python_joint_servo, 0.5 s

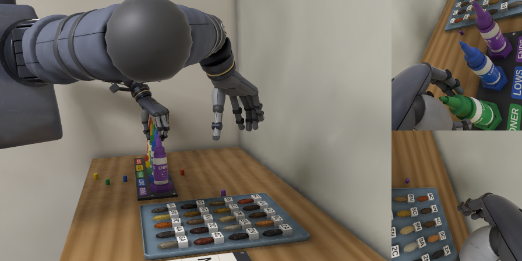R joints 91 94 -87 136 -104 60 -150, 406 -314 237, 0 0 -100, 96 30 0, 96, tips 15 -12 123, 21 106 124, 4 106 125, -13 107 122, -28 104 102. L joints 93 54 -109 92 121 -48 -54, 535 209 134, -1 1 -100, -23 97 1, 38, tips 15 -20 125, 24 -73 125, 6 -73 126, -10 -41 66, -22 -39 59. Torso joints 763. Base. Camera -173 -949 395, 60 78 -18, 79 -61 -5
right.servo_j([1.593, 1.632, -1.519, 2.377, -1.823, 1.045, -2.622])
right.gripper.move(0.096)
right.move_thumb(0.015, -0.012, 0.123)
right.move_index(0.021, 0.106, 0.124)
right.move_middle(0.004, 0.106, 0.125)
right.move_ring(-0.013, 0.107, 0.122)
right.move_little(-0.028, 0.104, 0.102)
left.servo_j([1.624, 0.936, -1.903, 1.611, 2.120, -0.832, -0.944])
left.gripper.move(0.038)
left.move_thumb(0.015, -0.020, 0.125)
left.move_index(0.024, -0.073, 0.125)
left.move_middle(0.006, -0.073, 0.126)
left.move_ring(-0.010, -0.041, 0.066)
left.move_little(-0.022, -0.039, 0.059)
torso.move(0.763)
base.move(0.000, 0.000, 0.000)

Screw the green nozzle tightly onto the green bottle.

right.servo_j([1.594, 1.632, -1.518, 2.378, -1.824, 1.046, -2.620])
left.servo_j([1.852, 0.967, -2.203, 1.879, 1.453, -0.513, 0.239])
left.move_middle(0.006, -0.074, 0.126)
left.move_ring(-0.010, -0.040, 0.066)
left.move_little(-0.021, -0.039, 0.059)
